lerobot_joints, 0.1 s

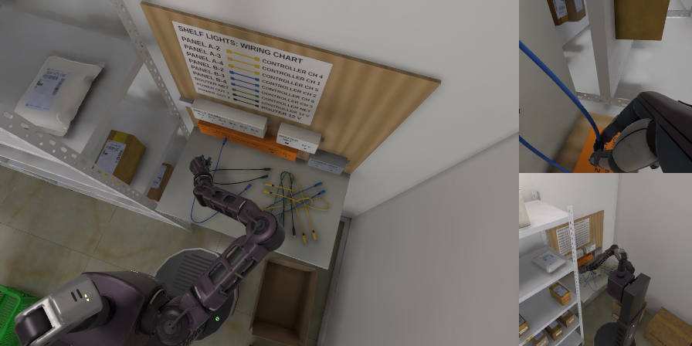R joints 100 32 -121 114 14 -40 35, 552 -9 993, 74 -13 -66, 19 98 2, 1, tips 10 29 105, 13 48 107, 6 37 56, -8 35 50, -18 34 45. Torso joints 697. Base. Camera 250 -314 1977, 31 10 -94, 31 -95 1
{"j1.pos": 99.6, "j2.pos": 32.1, "j3.pos": -121.2, "j4.pos": 113.7, "j5.pos": 13.9, "j6.pos": -39.7, "j7.pos": 35.0, "grip.pos": 1, "thumb_x.pos": 10.4, "thumb_y.pos": 29.0, "thumb_z.pos": 105.3, "index_x.pos": 13.4, "index_y.pos": 48.3, "index_z.pos": 106.8, "middle_x.pos": 5.6, "middle_y.pos": 37.3, "middle_z.pos": 55.8, "ring_x.pos": -8.5, "ring_y.pos": 35.1, "ring_z.pos": 49.8, "little_x.pos": -18.3, "little_y.pos": 33.9, "little_z.pos": 45.4, "t1.pos": 696.6, "forward.pos": 0.0, "left.pos": 0.0, "turn_left.pos": 0.0}

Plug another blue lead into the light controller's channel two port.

{"j1.pos": 97.8, "j2.pos": 26.3, "j3.pos": -122.8, "j4.pos": 97.0, "j5.pos": 16.7, "j6.pos": -23.8, "j7.pos": 30.5, "grip.pos": 0, "thumb_x.pos": 12.4, "thumb_y.pos": 38.8, "thumb_z.pos": 102.4, "index_x.pos": 15.3, "index_y.pos": 37.7, "index_z.pos": 103.7, "middle_x.pos": 4.6, "middle_y.pos": 37.3, "middle_z.pos": 56.2, "ring_x.pos": -8.5, "ring_y.pos": 34.2, "ring_z.pos": 50.1, "little_x.pos": -18.1, "little_y.pos": 33.9, "little_z.pos": 45.4, "t1.pos": 696.5, "forward.pos": 0.2, "left.pos": 0.0, "turn_left.pos": 0.0}
